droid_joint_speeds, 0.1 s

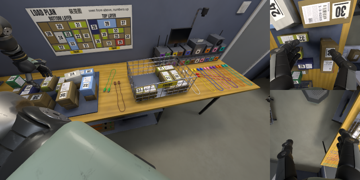R joints 165 39 -141 108 -84 51 75, 437 -304 395, 0 0 -100, 48 88 0, 126, tips 0 -75 145, 23 74 147, 0 74 147, -23 74 147. L joints 17 127 -52 86 -62 37 107, 229 750 207, 1 0 -100, -83 -55 -1, 86, tips 0 52 145, 23 -51 147, 0 -51 147, -23 -51 147. Torso joints 691. Base. Head 29 49. Camera 120 41 615, 58 31 -75, 48 -88 0

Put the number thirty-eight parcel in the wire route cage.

[-0.02, 0.00, -0.02, -0.03, 0.00, -0.01, -0.03, 0.00, 0.000, 0.000, 0.000, 0.000, 0.000, 0.000, 0.000, 0.000, 0.000, 0.000, 0.000, 0.000, 0.00, 0.01, 0.03, 0.03, -0.01, -0.01, 0.02, 0.31, 0.000, 0.000, 0.000, 0.000, 0.000, 0.000, 0.000, 0.000, 0.000, 0.000, 0.000, 0.000, 0.000, -0.125, 0.076, 0.34, 0.00, 0.00]
